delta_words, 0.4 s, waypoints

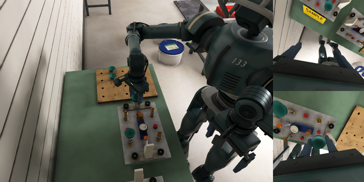R 8 697 635, 0 100 1, -64 -1 77, 44. L 260 549 299, 0 100 0, -41 0 91, 110. Base. Camera 902, 1 72 70, 100 -2 0

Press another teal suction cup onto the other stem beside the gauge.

R right 90 down 6 near 111 cw 1 close 8 L right 0 tipaway 0 B500500500
